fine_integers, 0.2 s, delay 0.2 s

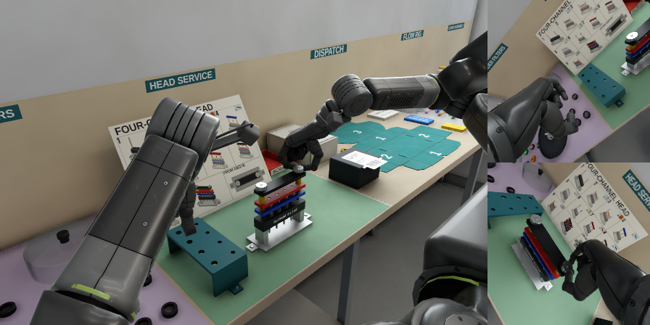R 510 -108 995, 1 1 -100, 89 46 1, 6, tips 15 32 105, 19 62 107, 6 45 63, -10 43 56, -22 42 51. L 443 266 1054, 0 0 -100, -99 17 0, 16, tips 17 -25 106, 17 -69 107, 6 -43 74, -10 -41 66, -22 -39 60. Base. Camera 3 489 1390, 70 -58 -43, -65 -76 -4
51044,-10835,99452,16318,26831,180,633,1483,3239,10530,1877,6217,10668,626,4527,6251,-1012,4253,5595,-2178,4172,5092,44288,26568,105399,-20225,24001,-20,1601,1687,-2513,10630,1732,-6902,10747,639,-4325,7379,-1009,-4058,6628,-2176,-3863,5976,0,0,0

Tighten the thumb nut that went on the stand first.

50747,-10375,99552,16204,26873,99,827,1435,3031,10569,1784,6370,10698,630,4452,6325,-1024,4277,5561,-2108,4093,5175,44232,26710,105373,-20227,24002,-43,1616,1683,-2543,10601,1732,-6924,10745,641,-4327,7391,-1011,-4063,6644,-2152,-3861,5976,-13,9,6
